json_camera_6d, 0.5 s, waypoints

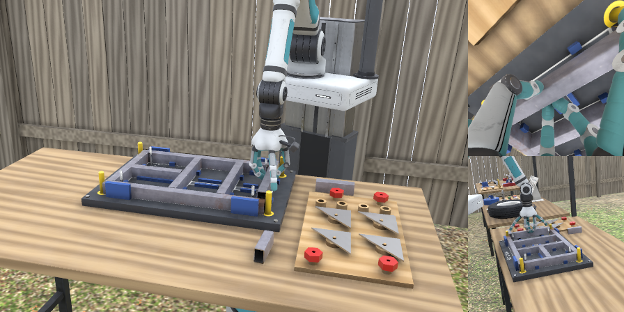R 103 56 1384, -1 93 37, -97 -10 23, 20, tips 0 -19 146, 111 -36 130, 9 15 145, -8 16 146, -111 -36 130. Base. Camera 597, 2 -94 -35
{"arm": {"position": [0.103, 0.056, 1.384], "rotation": [-0.250, 0.353, -0.902, -0.968, -0.103, 0.228], "gripper": 0.020, "thumb": [0.000, -0.019, 0.146], "index": [0.111, -0.036, 0.130], "middle": [0.009, 0.015, 0.145], "ring": [-0.008, 0.016, 0.146], "little": [-0.111, -0.036, 0.130]}, "base": [0.000, 0.000, 0.000]}

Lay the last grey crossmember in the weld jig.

{"arm": {"position": [0.103, 0.068, 1.389], "rotation": [-0.250, 0.352, -0.902, -0.968, -0.099, 0.229], "gripper": 0.006, "thumb": [0.000, 0.011, 0.123], "index": [0.112, -0.036, 0.129], "middle": [0.001, -0.008, 0.129], "ring": [0.002, -0.012, 0.127], "little": [-0.112, -0.036, 0.129]}, "base": [0.000, 0.000, 0.000]}
